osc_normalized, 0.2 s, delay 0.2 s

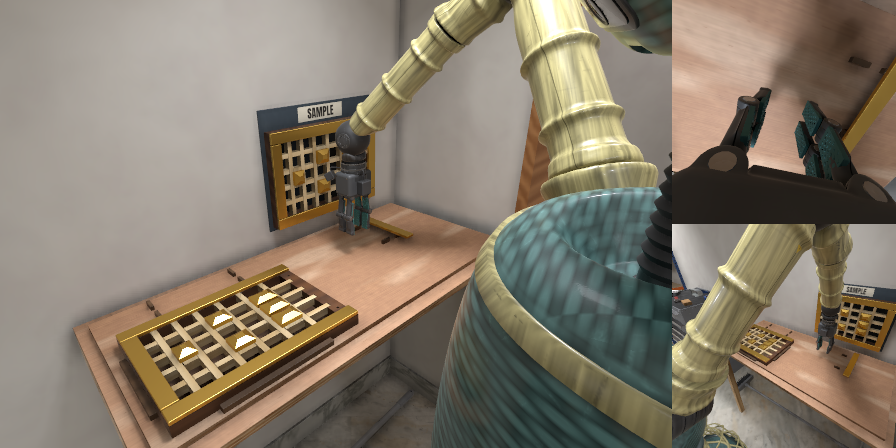R 647 -486 91, 0 0 -100, -22 -98 0, 44. Camera 96 336 533, 55 -73 -41, -81 -59 -3

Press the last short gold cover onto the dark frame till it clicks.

[-0.012, -0.325, -0.010, 0.000, 0.000, 0.000, 0.21]
